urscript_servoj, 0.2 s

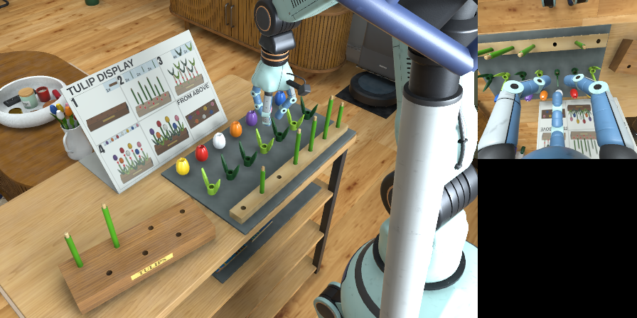R joints 13 2 117 4 50 -70, 363 -79 216, 1 1 -100, 57 82 2, 25, tips 0 -20 146, 18 10 147, -18 10 147. Torso joints 216. Base. Camera -118 590 833, 48 -55 -68, -76 -65 0
servoj([0.2220, 0.0375, 2.0505, 0.0685, 0.8769, -1.2237])
rq_move(209)
set_thumb([0.000, -0.020, 0.146])
set_index([0.018, 0.010, 0.147])
set_middle([-0.018, 0.010, 0.147])
set_torso([0.216])
set_base([0.000, 0.000, 0.0000])

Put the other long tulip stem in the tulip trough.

servoj([0.3561, 0.0589, 2.0358, 0.0776, 0.8863, -1.3771])
rq_move(210)
set_index([0.017, 0.010, 0.147])
set_middle([-0.019, 0.010, 0.147])
